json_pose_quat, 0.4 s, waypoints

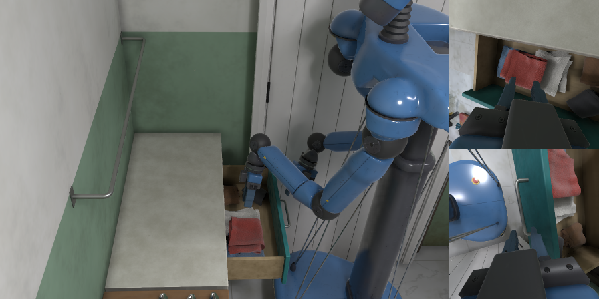R 203 -163 740, 36 27 -89, 93 -1 37, 28. L 390 -64 794, 18 31 -93, 3 -95 -31, 35. Base. Camera 543 1187 2014, -4 -79 -62, -100 4 2
{"right": {"position": [0.203, -0.163, 0.740], "rotation": [0.038, 0.673, 0.702, 0.230], "gripper": 0.028}, "left": {"position": [0.390, -0.064, 0.794], "rotation": [0.158, -0.983, -0.003, -0.091], "gripper": 0.035}, "base": [0.000, 0.000, 0.000]}

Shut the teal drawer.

{"right": {"position": [0.203, -0.164, 0.740]}, "left": {"position": [0.388, -0.019, 0.831], "rotation": [0.110, -0.982, -0.015, -0.154]}}
